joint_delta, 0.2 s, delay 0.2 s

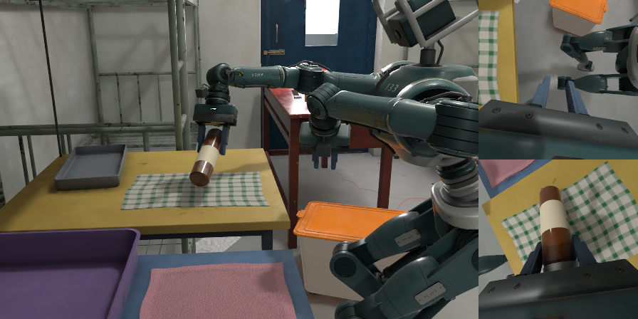R joints 99 -13 -92 30 -62 74 -45, 584 148 104, 3 48 -88, 100 -6 0, 51. L joints -10 99 19 136 -52 67 -51, 285 207 96, -3 -55 -83, -100 6 0, 30. Torso joints 258. Base. Camera 296 1318 444, 17 -94 -29, -98 -17 -2

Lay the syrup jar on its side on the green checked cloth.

R501506501510501496503487 L502498500501499502501500 B616488577
